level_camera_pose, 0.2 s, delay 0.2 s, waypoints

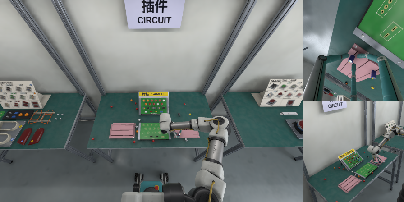R 240 1089 414, 49 87 -7, -4 10 99, 31, tips 0 -23 199, 17 10 198, -20 12 200. Base. Camera 1882, 0 81 58, 100 0 0
R560772354549587493496510599031t500500500i500500500m500500500 B500500500

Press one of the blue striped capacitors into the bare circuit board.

R560768353549587493496510599035t500502500i505503502m503497500
